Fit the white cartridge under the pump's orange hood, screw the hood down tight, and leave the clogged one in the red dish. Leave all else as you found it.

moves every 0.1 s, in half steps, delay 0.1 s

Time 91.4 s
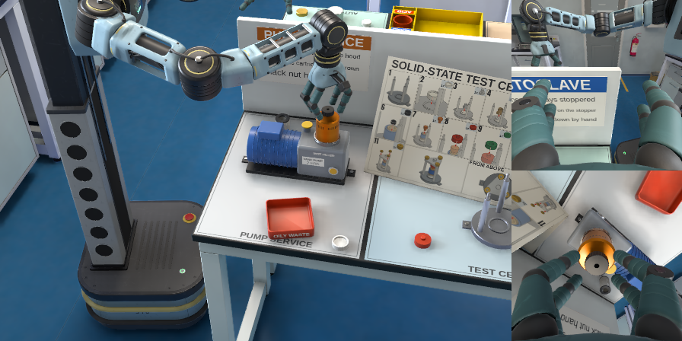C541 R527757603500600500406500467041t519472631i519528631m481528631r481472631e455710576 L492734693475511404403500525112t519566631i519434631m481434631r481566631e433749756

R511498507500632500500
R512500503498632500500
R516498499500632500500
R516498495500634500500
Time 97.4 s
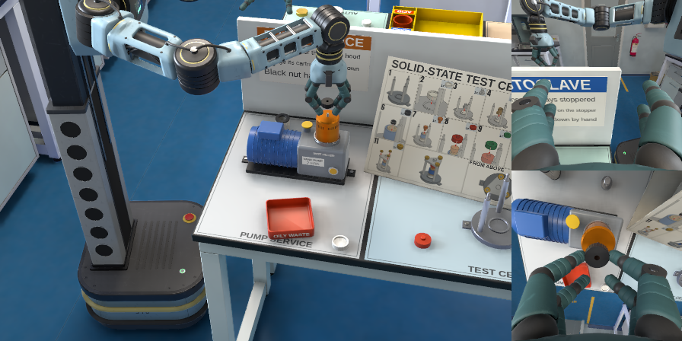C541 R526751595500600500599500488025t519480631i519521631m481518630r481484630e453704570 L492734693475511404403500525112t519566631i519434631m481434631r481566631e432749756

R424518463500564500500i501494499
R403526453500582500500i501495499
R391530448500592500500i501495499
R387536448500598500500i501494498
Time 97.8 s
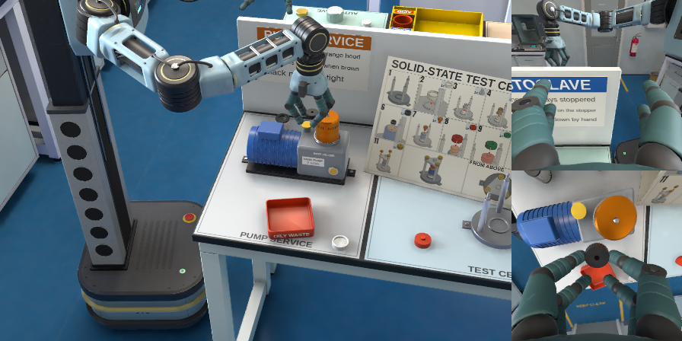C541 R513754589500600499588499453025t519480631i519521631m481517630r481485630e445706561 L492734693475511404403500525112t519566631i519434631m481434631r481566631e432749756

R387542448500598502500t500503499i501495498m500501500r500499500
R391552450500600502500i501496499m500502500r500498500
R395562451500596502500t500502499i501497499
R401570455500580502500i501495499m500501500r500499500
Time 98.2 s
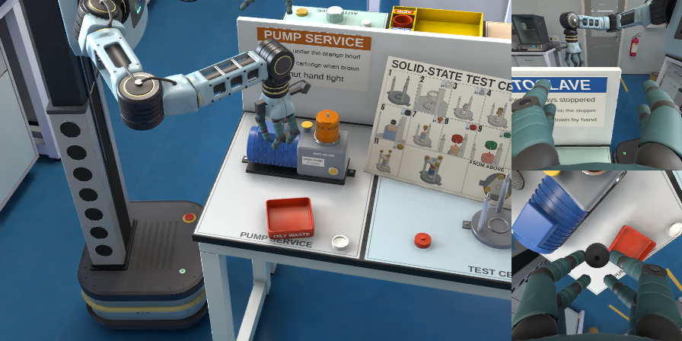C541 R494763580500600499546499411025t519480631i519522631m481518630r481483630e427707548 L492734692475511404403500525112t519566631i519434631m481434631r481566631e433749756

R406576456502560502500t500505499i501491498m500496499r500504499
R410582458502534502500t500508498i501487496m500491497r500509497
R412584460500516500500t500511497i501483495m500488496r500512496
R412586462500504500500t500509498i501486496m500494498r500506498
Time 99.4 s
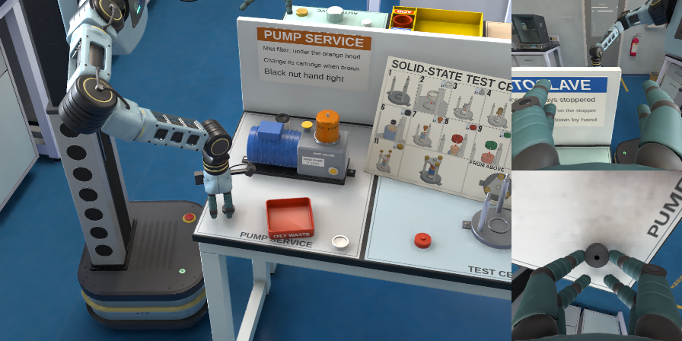C541 R460802564500600500513500401026t519479632i519522631m481518630r481483630e403702541 L492734692476511404403500525112t519566631i519434631m481434631r481566631e433749756

Rt500499500i500501500m500499500r500501500
Rt500497500i500503500m500501500r500499500
Rt500495500i500505500m500505500r500495500
Rt500493500i500507500m500508501r500490501
Ri500504500m500508501r500491501
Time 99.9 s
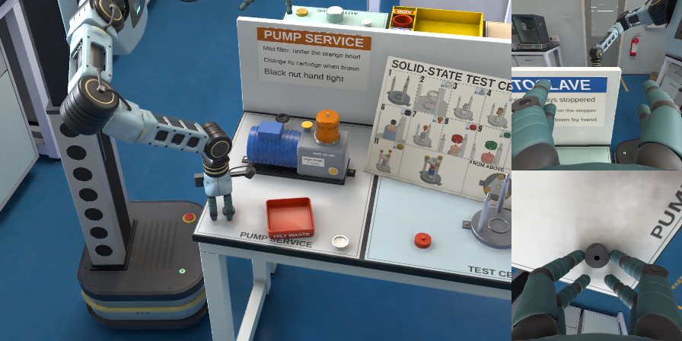C541 R460803564500600500513500401034t519475632i519525631m481520630r481481630e403703541 L492734692476511404403500525112t519566631i519434631m481434631r481566631e433749756

Rt500498500m500506501r500493501
hold
Rm500502500
hold
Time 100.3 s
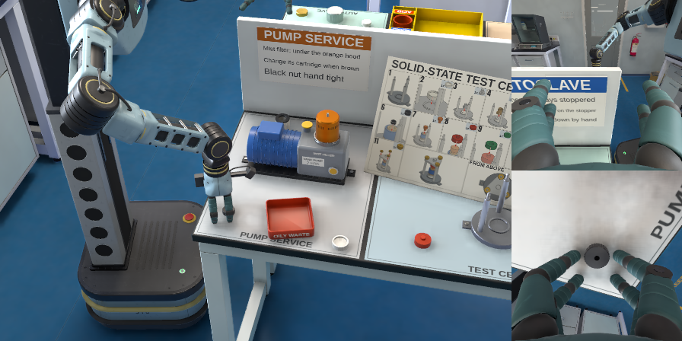C541 R460803564500600500513500401040t519472632i519528631m481528631r481472631e403703541 L492734692475511404403500525112t519566631i519434631m481434631r481566631e433749756

Rm500501500r500499500
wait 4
R500498502
hold
hold
hold
R498486500502498496500
R500470502503496490500t500495500i500505500m500506500r500495500
R507442505506494479500t500483500i500517500m500517500r500483500
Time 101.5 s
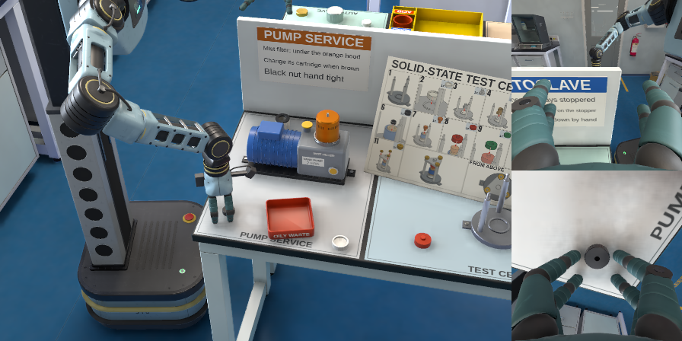C541 R461802564501600501513500401040t519472632i519528631m481528631r481472631e402701540 L492734692475511404403500525112t519566631i519434631m481434631r481566631e433749756

R519424514507492471500t500482500i500518500m500518500r500482500
R543420528511490465500t500487499
R568428542512488461500m500507500
R585438550514488459500
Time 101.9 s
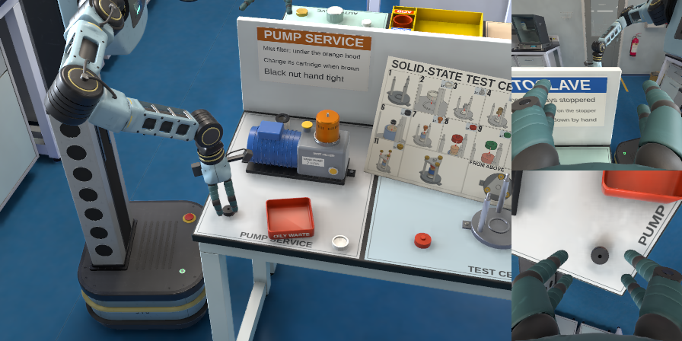C541 R464791566516599505518502402073t519455632i519544632m481544631r481456631e396695540 L492734692475511404403500525112t519566631i519434631m481434631r481566631e433749756

R591444554512486457500
R594444556512486457500r500499500
R594444556512486457500
R594446556514488457500
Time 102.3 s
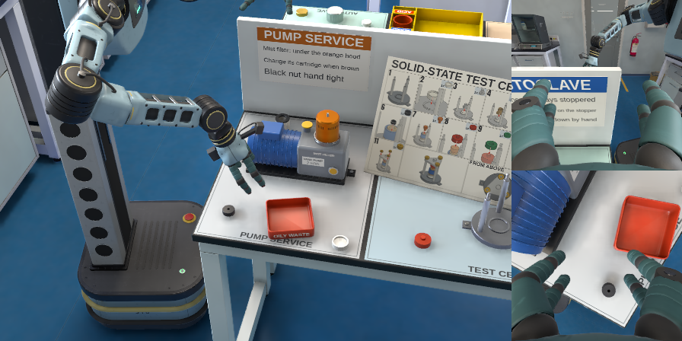C541 R481780575539591514526504404078t519453631i519547631m481547631r481454631e397695540 L492734692475511404403500525112t519566631i519434631m481434631r481566631e433749756

R594446556514488455500
R595446555514488455500
R595448555512486457500
R591450554512488459500
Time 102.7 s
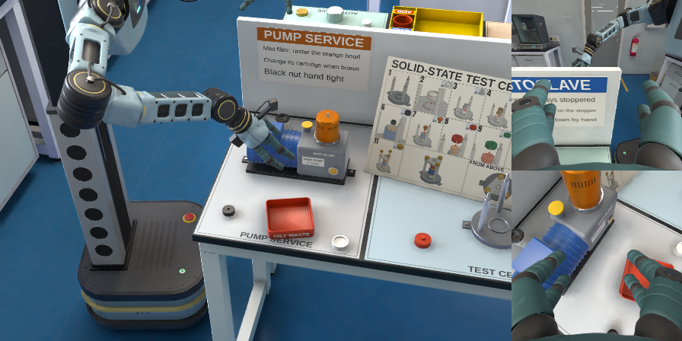C541 R498770585560576525535503406078t519453631i519547631m481547631r481453631e402699540 L492734692476511404403500525112t519566631i519434631m481434631r481566631e433749756

R585454548512488461500
R564464538509492469500
R543474526506494477500
R522486516
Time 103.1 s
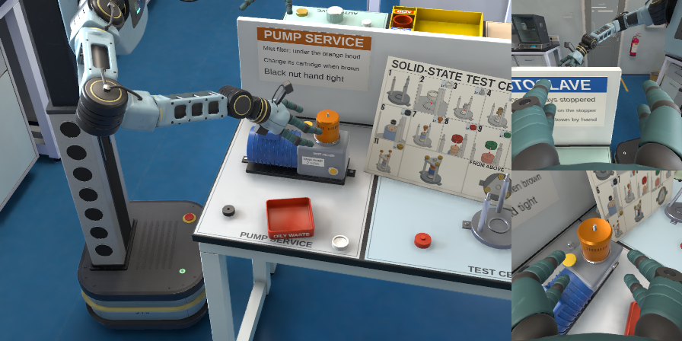C541 R514762594573559534542501409078t519453631i519547631m481547631r481453631e409705542 L492734692476511404403500525112t519566631i519434631m481434631r481566631e433749756

R509494507
hold
hold
hold
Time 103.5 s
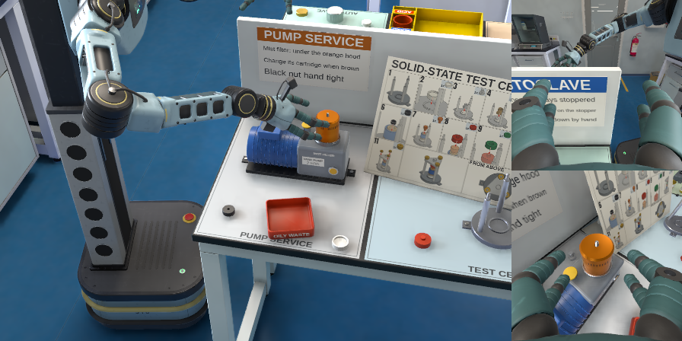C541 R517760596575555536543500410078t519453631i519547631m481547631r481453631e411707542 L492734692476511404403500525112t519566631i519434631m481434631r481566631e433749756

R509506505t500505500i500496500m500496500r500504500
R519514510e525512508
R534524517m500496500r500504500
R542530522500500498500t500503500i500496500m500496500r500504500
R542530520t500507500i500490500m500489500r500511500
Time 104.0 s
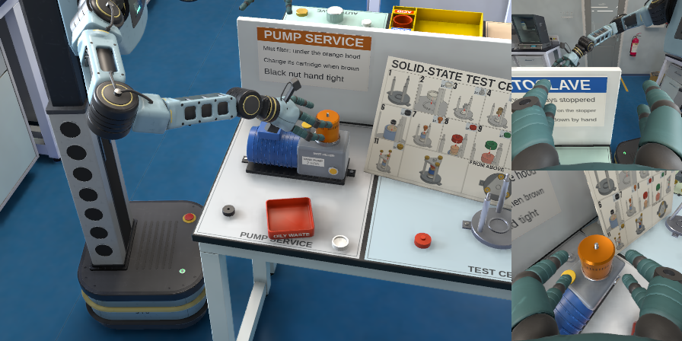C541 R521763598575555536543500410070t519457631i519543631m481543631r481457631e416710545 L492734692476511404403500525112t519566631i519434631m481434631r481566631e433749756

R534522517t500501500i500499500m500499500r500501500
R519512510t500498500m500502500r500498500
hold
hold
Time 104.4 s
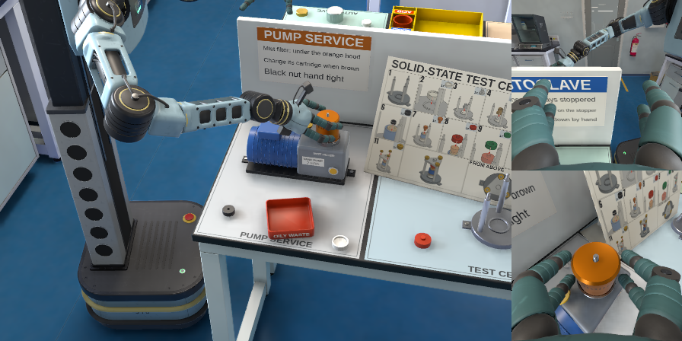C541 R527767600576554536543500410064t519460631i519540632m481539631r481461631e420713547 L492734692476511404403500525112t519566631i519434631m481434631r481566631e433749756

Rt500505500i500496500m500496500r500505500
Rr500505500
Rt500505500
Rt500505500i500495500m500495500r500505500
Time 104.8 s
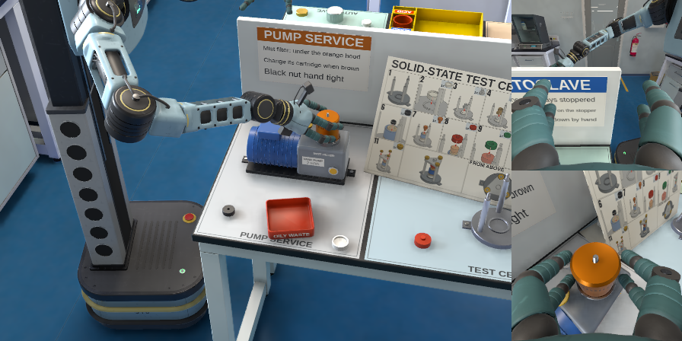C541 R527767600576554536543500410059t519463631i519538632m481538631r481462631e420714547 L492734692476511404403500525112t519566631i519434631m481434631r481566631e433749756

Rt500505500m500495500r500505500
Rt500505500i500495500m500495500r500505500
Rt499500500i500495500m500495500r500501500
Rt500501500i500499500m500499500
Rt500505499i500493498m500492498r500508498
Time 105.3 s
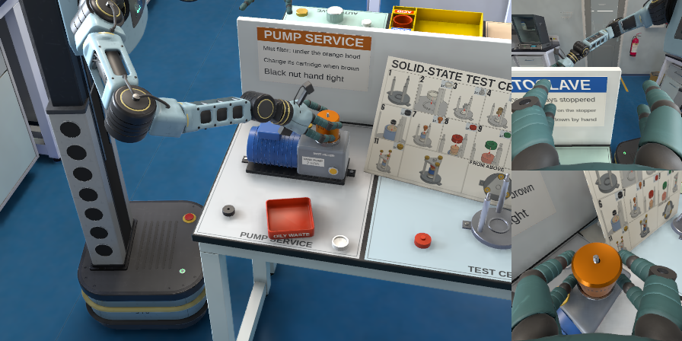C541 R527767600576554536543500410051t518466631i519534632m481534632r481465632e420714547 L492734693476511404403500525112t519566631i519434631m481434631r481566631e433749756

Rt500511498i500487497m500486497r500516497
R498496502t500514497i500481495m500481495r500521495
R496486502i500482496m500481496
R496472500
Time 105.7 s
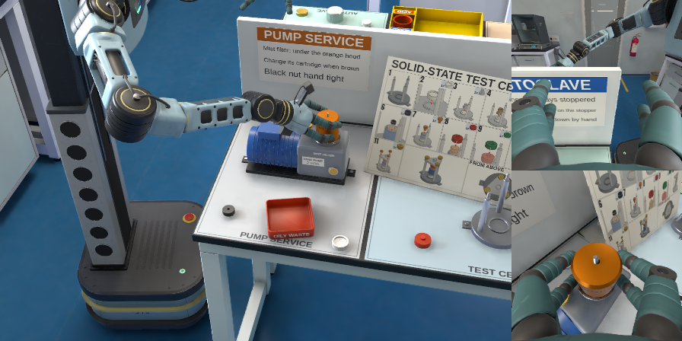C541 R527767601576555536543500410047t519468630i519532631m481533631r481467631e420714547 L492734693476511404403500525112t519566631i519434631m481434631r481566631e433749756

R496450500
R498430500
R498418500
R498418502
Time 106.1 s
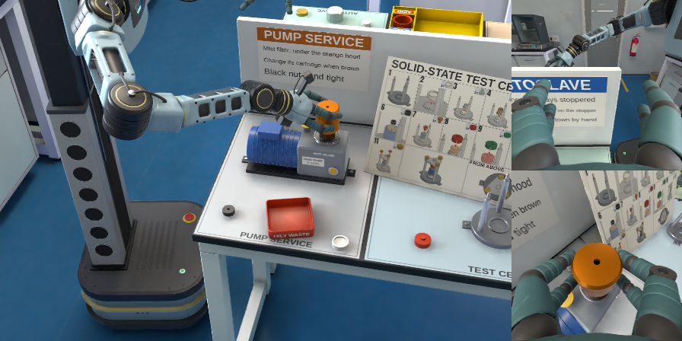C541 R527758600576554536543500410047t519468630i519532631m481533631r481467631e420711546 L492734692475511404403500525112t519566631i519434631m481434631r481566631e433749756

R498432502
R498450502
R498472500
hold
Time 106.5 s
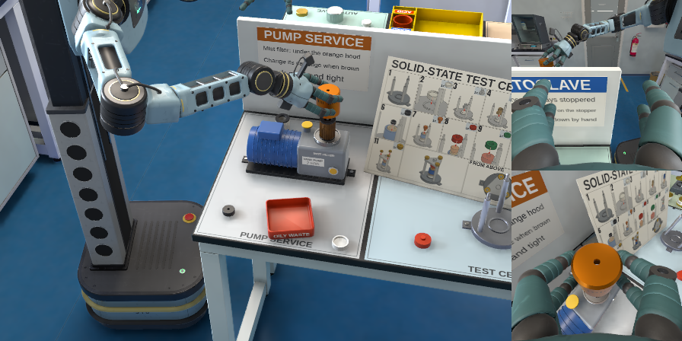C541 R527747600576555536543500410047t519468630i519532631m481533631r481467631e418707545 L492734692475511404403500525112t519566631i519434631m481434631r481566631e433749756

hold
hold
hold
R498498502e500512502
Re501528506
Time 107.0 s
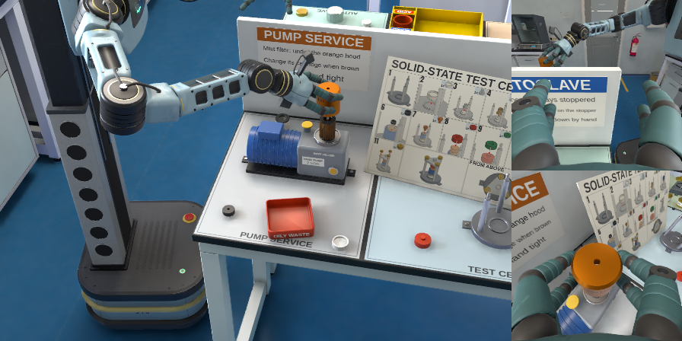C541 R527747600576554536543500410047t519468630i519532631m481533631r481467631e418707544 L492734692475511404403500525112t519566631i519434631m481434631r481566631e433749756

Re497542508
Re493550511
Re493556515
R498498500e492564519
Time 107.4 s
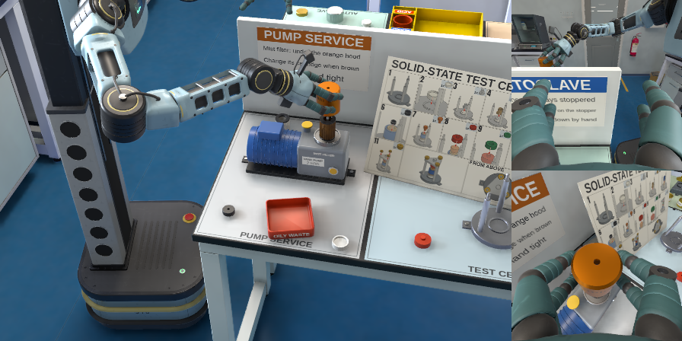C541 R527746601576555536543500410047t519468630i519532631m481533631r481467631e417712545 L492734692476511404403500525112t519566631i519434631m481434631r481566631e433749756

Re492572525
Re493582535
Re494590545
Re497596558
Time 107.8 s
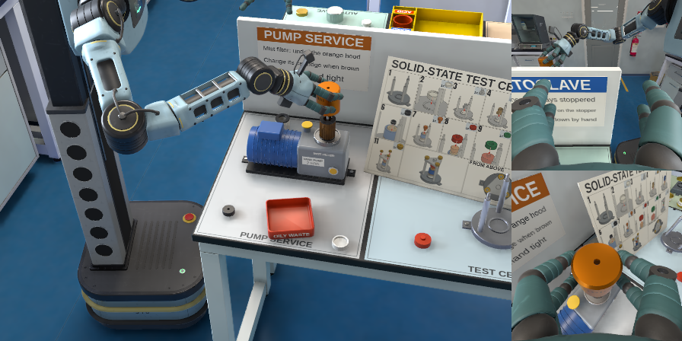C541 R527746601575555537544500410047t519468630i519532631m481533631r481467631e416724549 L492734692475511404403500525112t519566631i519434631m481434631r481566631e433749756

R498496498e501598572
R496498498e503592580
R487498495e495564559
R475496490500504500500e482534528
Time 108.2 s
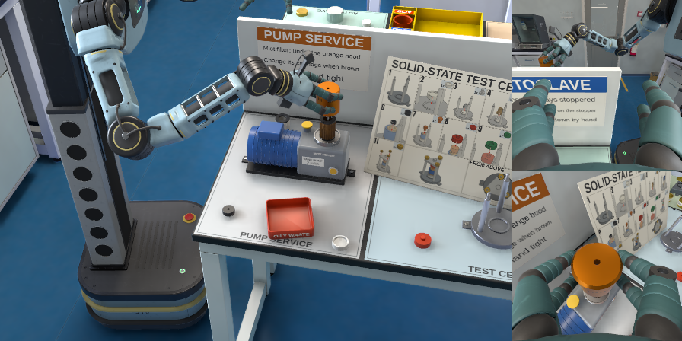C541 R527746600575555537544500410047t519468630i519532631m481533631r481467631e415741561 L492734692475511404403500525112t519566631i519434631m481434631r481566631e433749756

R448492481498506500500e455510494
R423490469498506500500e428498479
R402498461498508500500e401496477
R389508456500508500500e384496489
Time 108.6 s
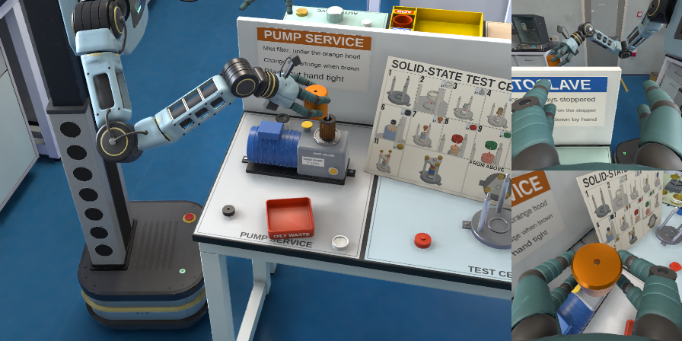C541 R515746595577555533540500408047t519468630i519532631m481533631r481467631e403745561 L492734692475511404403500525112t519566631i519434631m481434631r481566631e433749756

R390532458500510502500e374502508
R396554461498510502500e374504526
R410576464498510502500e383506539
R423592469498508502500e394504546
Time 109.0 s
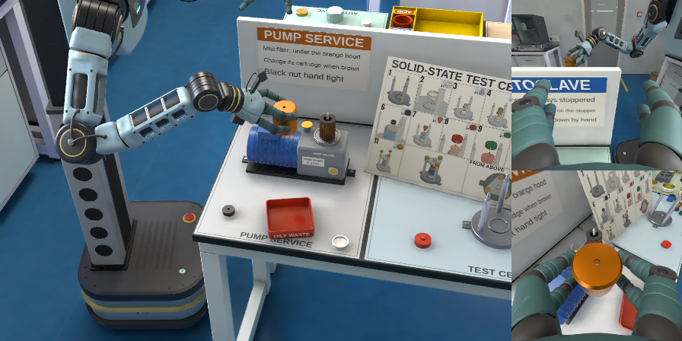C541 R497754587578555528534500406047t519468630i519532631m481533631r481467631e380746565 L492734692475511404403500525112t519566631i519434631m481434631r481566631e433749756

R431604472498508502500
R433608474498510502500
R434610476500510502500
R436608476500510502500
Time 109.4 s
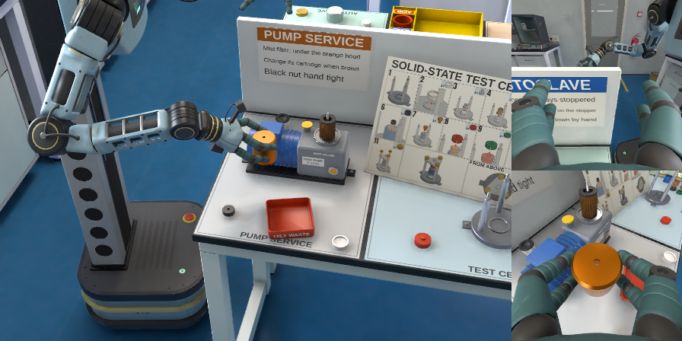C541 R486771583579556524530499405047t519468630i519532631m481533631r481467631e368745571 L492734692475511404403500525112t519566631i519434631m481434631r481566631e433749756

R444600479498508502500
R454590482498508502500
R469576489
R483562494
